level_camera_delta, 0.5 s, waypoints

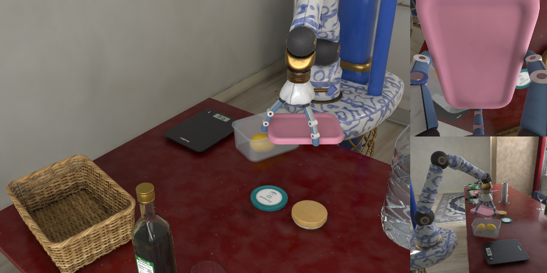R 214 670 1108, -1 100 1, -54 0 -84, 142, tips 0 -88 142, 77 43 143, -72 41 145. Camera 786, -3 53 85, 100 5 0

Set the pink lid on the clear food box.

R435503560500458499499t501514505i486488506m510493504
